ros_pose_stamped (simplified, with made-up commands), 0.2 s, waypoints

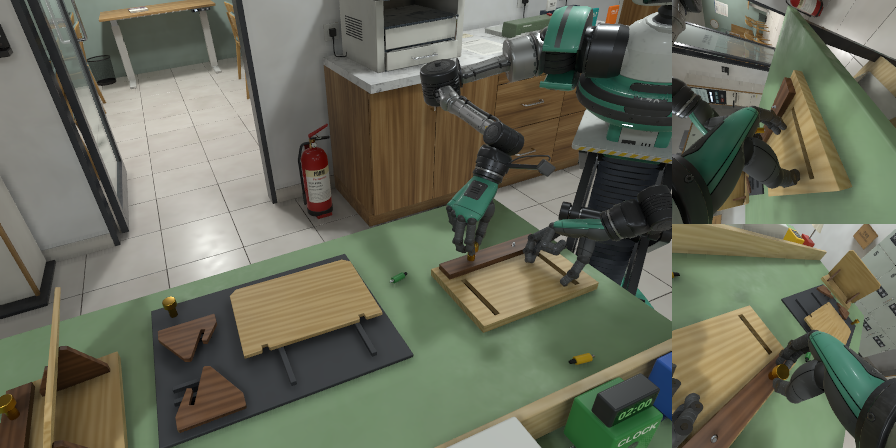R 569 -240 75, 0 1 -100, 97 -26 0, 19, tips 15 30 124, 24 63 125, 6 64 125, -10 41 57, -22 41 52. L 527 -94 34, 50 -30 -81, 44 90 -6, 67, tips 13 -7 124, 22 -90 125, 7 -89 125, -10 -40 65, -21 -39 59. Base. Camera 1355 -27 665, -68 -48 -55, -53 84 -8
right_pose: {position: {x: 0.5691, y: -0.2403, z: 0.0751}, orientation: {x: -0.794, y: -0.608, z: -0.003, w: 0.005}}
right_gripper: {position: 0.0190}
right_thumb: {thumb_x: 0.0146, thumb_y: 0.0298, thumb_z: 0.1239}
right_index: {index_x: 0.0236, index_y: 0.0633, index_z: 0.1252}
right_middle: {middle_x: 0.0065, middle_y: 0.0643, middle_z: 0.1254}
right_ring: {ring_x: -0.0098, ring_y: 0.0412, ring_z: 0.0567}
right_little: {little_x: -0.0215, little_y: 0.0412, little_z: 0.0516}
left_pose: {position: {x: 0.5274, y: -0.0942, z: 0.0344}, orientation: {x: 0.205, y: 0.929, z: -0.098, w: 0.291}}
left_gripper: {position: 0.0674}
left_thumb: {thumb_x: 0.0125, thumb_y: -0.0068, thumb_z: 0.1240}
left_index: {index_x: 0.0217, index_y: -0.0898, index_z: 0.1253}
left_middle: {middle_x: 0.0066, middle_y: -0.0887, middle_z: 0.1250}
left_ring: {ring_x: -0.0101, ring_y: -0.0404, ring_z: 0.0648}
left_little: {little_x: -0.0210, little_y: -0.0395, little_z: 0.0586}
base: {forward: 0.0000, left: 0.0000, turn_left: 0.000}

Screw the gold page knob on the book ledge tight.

right_pose: {position: {x: 0.5708, y: -0.2401, z: 0.0746}, orientation: {x: -0.915, y: -0.404, z: -0.001, w: 0.002}}
right_gripper: {position: 0.0041}
right_thumb: {thumb_x: 0.0167, thumb_y: 0.0466, thumb_z: 0.1189}
right_index: {index_x: 0.0225, index_y: 0.0564, index_z: 0.1230}
right_middle: {middle_x: 0.0059, middle_y: 0.0551, middle_z: 0.1219}
right_ring: {ring_x: -0.0103, ring_y: 0.0426, ring_z: 0.0559}
right_little: {little_x: -0.0213, little_y: 0.0416, little_z: 0.0511}
left_pose: {position: {x: 0.5284, y: -0.0929, z: 0.0279}, orientation: {x: 0.206, y: 0.931, z: -0.090, w: 0.289}}
left_gripper: {position: 0.0682}
left_thumb: {thumb_x: 0.0149, thumb_y: -0.0058, thumb_z: 0.1241}
left_index: {index_x: 0.0232, index_y: -0.0881, index_z: 0.1259}
left_middle: {middle_x: 0.0066, middle_y: -0.0889, middle_z: 0.1251}
left_ring: {ring_x: -0.0102, ring_y: -0.0403, ring_z: 0.0648}
left_little: {little_x: -0.0210, little_y: -0.0395, little_z: 0.0583}
base: {forward: 0.0000, left: 0.0001, turn_left: 0.000}
